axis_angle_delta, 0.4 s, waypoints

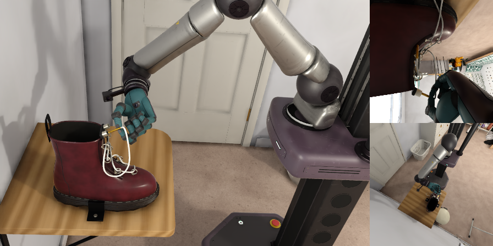R 568 163 242, 36 89 29, -52 45 -73, 0, tips 17 37 106, 19 52 108, 6 44 67, -10 41 60, -21 41 54. Base. Camera 507 815 748, -10 -80 -59, -99 5 11

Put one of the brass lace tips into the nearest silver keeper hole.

position: 0.4 -0.1 -0.3; thumb: 0.0 0.2 -0.1; index: 0.1 -0.4 -0.2; middle: 0.0 0.0 0.0; ring: 0.0 0.0 0.0; little: 0.1 0.0 -0.1
base: 0.0 0.0 0.0
